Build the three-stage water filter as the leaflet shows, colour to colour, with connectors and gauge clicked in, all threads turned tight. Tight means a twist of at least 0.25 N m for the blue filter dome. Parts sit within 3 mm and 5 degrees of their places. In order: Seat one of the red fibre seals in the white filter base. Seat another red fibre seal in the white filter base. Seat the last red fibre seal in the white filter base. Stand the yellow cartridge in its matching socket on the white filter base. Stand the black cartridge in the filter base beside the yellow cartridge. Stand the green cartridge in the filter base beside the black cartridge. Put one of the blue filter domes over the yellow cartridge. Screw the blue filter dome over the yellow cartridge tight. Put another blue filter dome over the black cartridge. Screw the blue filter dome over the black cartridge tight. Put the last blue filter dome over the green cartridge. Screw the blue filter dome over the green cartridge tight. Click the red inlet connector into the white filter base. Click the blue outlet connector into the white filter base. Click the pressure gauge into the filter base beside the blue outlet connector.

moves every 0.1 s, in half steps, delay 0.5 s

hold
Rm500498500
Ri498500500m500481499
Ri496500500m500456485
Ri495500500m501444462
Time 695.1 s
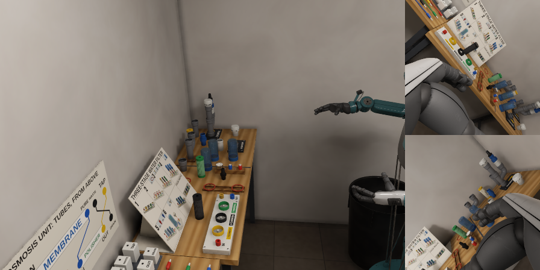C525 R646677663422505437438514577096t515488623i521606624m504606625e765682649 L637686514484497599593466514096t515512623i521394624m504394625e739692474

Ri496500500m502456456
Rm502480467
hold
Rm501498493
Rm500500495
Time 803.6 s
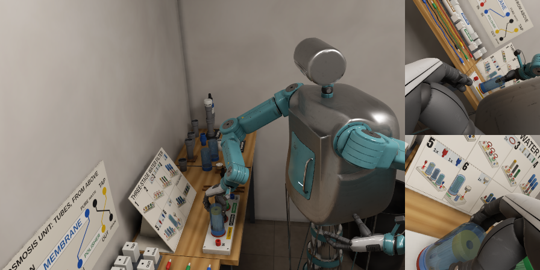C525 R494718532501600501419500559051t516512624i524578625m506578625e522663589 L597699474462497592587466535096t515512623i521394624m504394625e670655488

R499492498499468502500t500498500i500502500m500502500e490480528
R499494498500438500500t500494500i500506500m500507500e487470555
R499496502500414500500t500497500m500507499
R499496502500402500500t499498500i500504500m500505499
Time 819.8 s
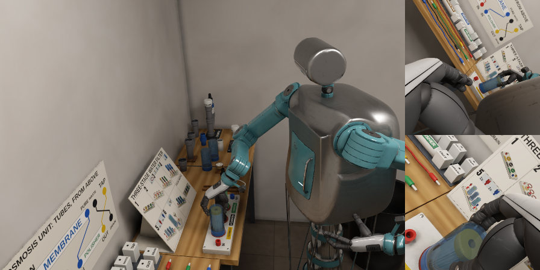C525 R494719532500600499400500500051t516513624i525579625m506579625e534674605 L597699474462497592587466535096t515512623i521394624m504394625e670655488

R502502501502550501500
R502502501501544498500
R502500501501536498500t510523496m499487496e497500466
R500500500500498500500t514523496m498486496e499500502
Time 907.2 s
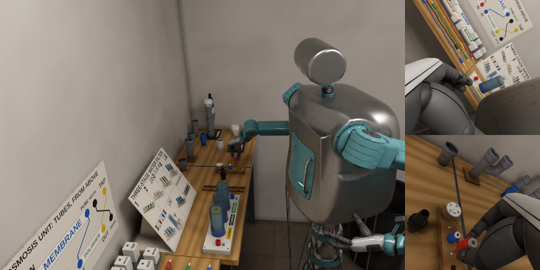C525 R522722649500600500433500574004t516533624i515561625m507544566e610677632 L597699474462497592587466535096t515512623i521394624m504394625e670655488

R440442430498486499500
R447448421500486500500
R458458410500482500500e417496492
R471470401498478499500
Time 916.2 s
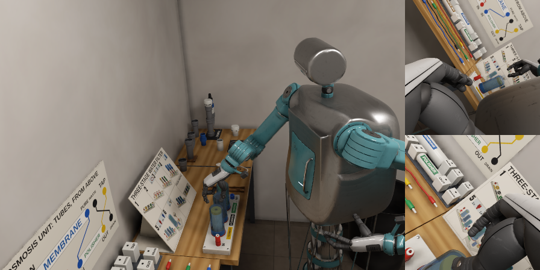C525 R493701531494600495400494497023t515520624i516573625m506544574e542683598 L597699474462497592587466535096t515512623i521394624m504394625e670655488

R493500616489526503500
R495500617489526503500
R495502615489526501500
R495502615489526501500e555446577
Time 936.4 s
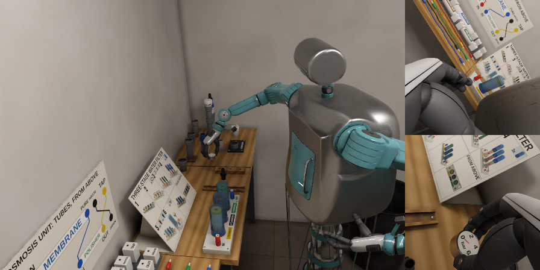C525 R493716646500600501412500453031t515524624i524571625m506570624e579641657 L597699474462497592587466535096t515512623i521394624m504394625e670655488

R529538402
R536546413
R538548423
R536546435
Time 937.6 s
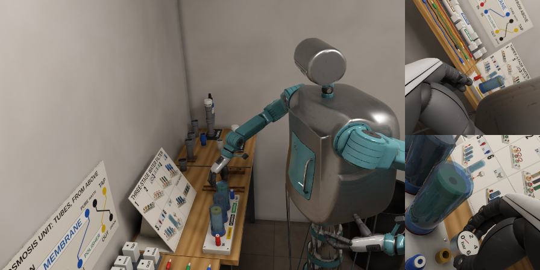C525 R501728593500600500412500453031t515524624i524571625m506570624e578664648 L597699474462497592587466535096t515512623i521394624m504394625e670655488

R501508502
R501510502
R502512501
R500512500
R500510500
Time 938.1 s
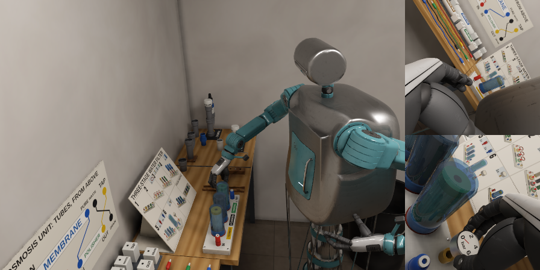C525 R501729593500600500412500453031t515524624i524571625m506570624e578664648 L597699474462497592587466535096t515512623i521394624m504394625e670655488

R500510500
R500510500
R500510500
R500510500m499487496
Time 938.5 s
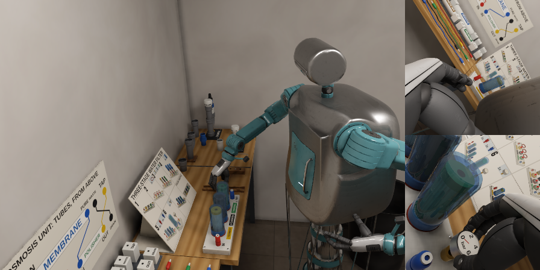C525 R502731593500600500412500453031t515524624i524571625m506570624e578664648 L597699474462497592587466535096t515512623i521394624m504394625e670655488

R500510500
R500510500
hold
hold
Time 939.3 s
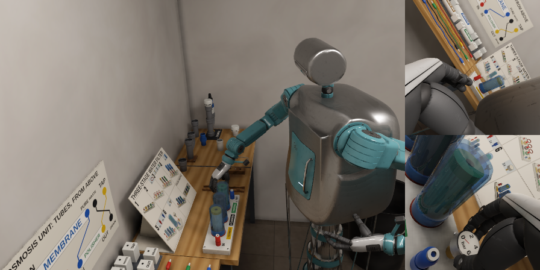C525 R501735593500600500412500453031t515524624i524571625m506570625e579667646 L597699474462497592587466535096t515512623i521394624m504394625e670655488

R500514500
R500520500
R500524500
R501528502t503531489i498485496m500487495
R501530502
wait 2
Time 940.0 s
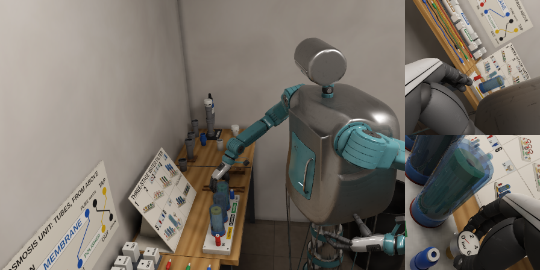C525 R501736593499600500412499453031t515523624i524570625m506569625e579667645 L598699474462497592587466535096t515512623i521394624m504394625e670655488

R501522502
R501516502
R501512502
R501508502
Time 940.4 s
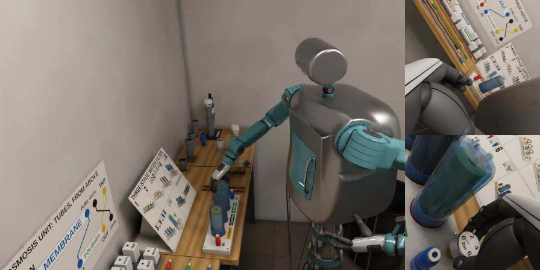C525 R501736593499600500412499452031t515522624i524569625m506568624e579668645 L598699474462497592587466535096t515512623i521394624m504394625e670655488

R501508502
hold
hold
R501506502
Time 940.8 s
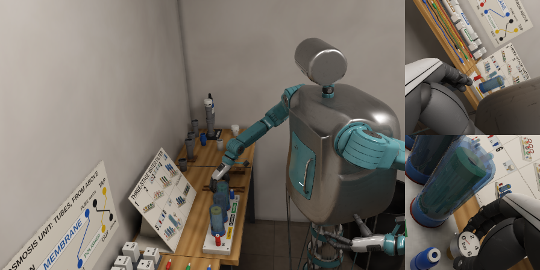C525 R501736593499600500412499452031t515522624i524569625m506568624e578668645 L598699474462497592587466535096t515512623i521394624m504394625e670655488

R501502502
R501498502
R501494502
R500492500
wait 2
Rt502523494i498488497m500489497
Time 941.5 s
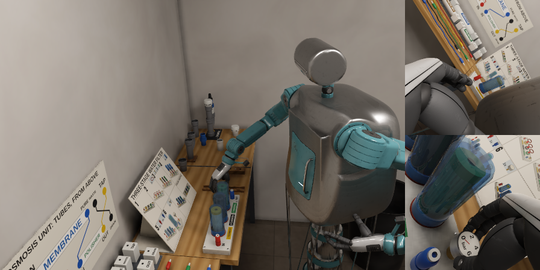C525 R501736593500600500412500453031t515523624i524569625m506568624e579667646 L597699474462497592587466535096t515512623i521394624m504394625e670655488

R500492500t501508498i499496499m500496499
R500490500t500499500i500501500m500501500
Rt500499500i500501500
R500492500t500499500i500502500m500502500
R500492500t500499500i500502500m500502500
R500476500t500494500i500506500m500506500
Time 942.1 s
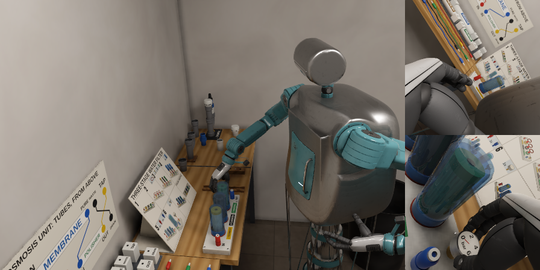C525 R501736593500600500412500453032t515523624i524570625m506569625e579667646 L597699474462497592587466535096t515512623i521394624m504394625e670655488

R503458503t500494500i500505500m500506500
R511452505498502499500t500496500i500503500m500504500
R520454510494504498500t500499500
R531460517489508495500
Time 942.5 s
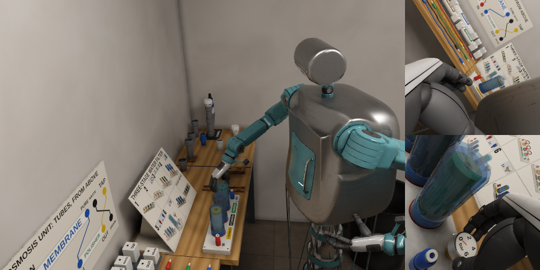C525 R501734593500600500412500453037t515521624i524573625m506572625e579666646 L597699474462497592587466535096t515512623i521394624m504394625e670655488

R538466521486512492500t500501500
R546468523482514491500e536438527
R549468524480516490500e561466513
R557466528480516490500e592494498
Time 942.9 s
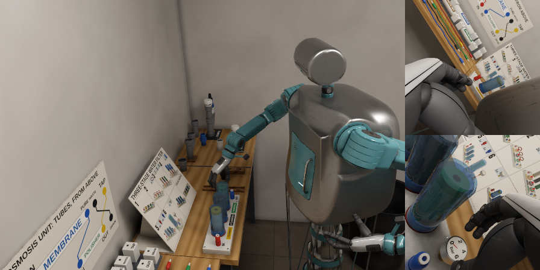C525 R503726594500600499412499453047t515515624i524577625m506577625e579659651 L597699474462497592587466535096t515512623i521394624m504394625e670655488

R565460534477518492500e622518478
R566458539477520492500e631530461
R554466531483516493500e603530458
R536478520489510495500e565522466
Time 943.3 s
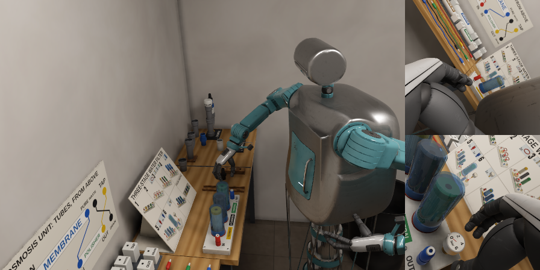C525 R511718598504599487408499461046t515516624i524577625m506577625e588647656 L597699474462497592587466535096t515512623i521394624m504394625e670655488

R516490509e529510483
hold
R499502502498500499500
hold
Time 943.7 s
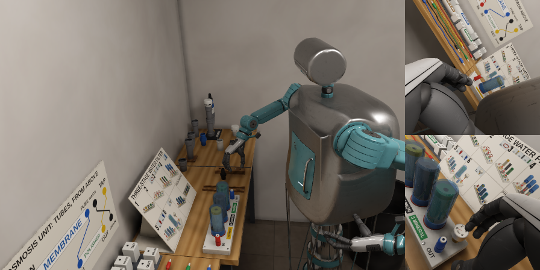C525 R524709604507595471403500474046t515516624i524577625m506577625e612652650 L598699474462497592587466535096t515512623i521394624m504394625e670655488

R500500500500500500500
hold
hold
hold
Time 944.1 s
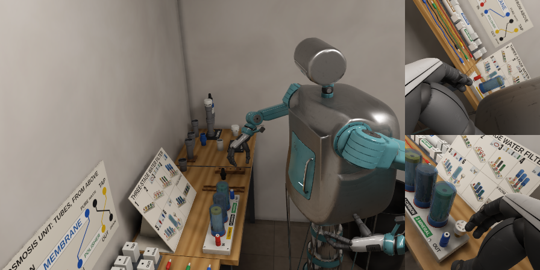C525 R528707606508594467403500477046t515516624i524577625m506577625e616653648 L597699474462497592587466535096t515512623i521394624m504394625e670655488

hold
hold
hold
hold
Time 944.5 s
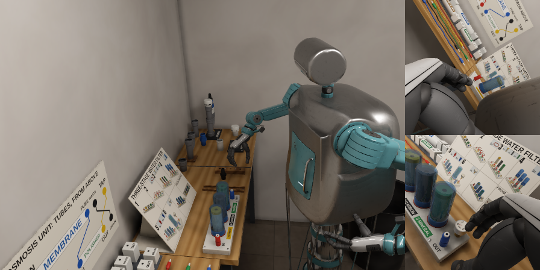C525 R528707606508594467403500477046t515516624i524577625m506577625e616653648 L597699474462497592587466535096t515512623i521394624m504394625e670655488

hold
hold
hold
hold
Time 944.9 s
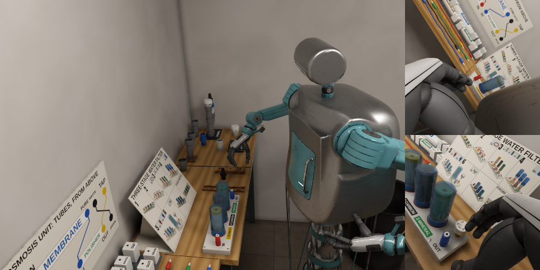C525 R528708606508594467403500477046t515516624i524577625m506577625e616653648 L597699474462497592587466535096t515512623i521394624m504394625e670655488

hold
hold
hold
hold
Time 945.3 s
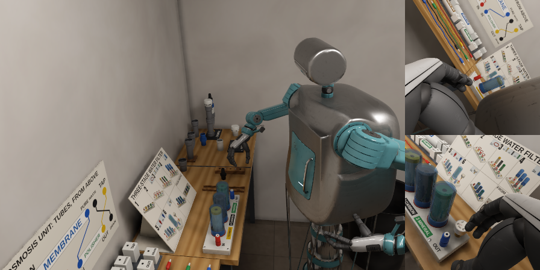C525 R528708606508594467403500477046t515516624i524577625m506577625e616653648 L597699474462497592587466535096t515512623i521394624m504394625e670655488

done
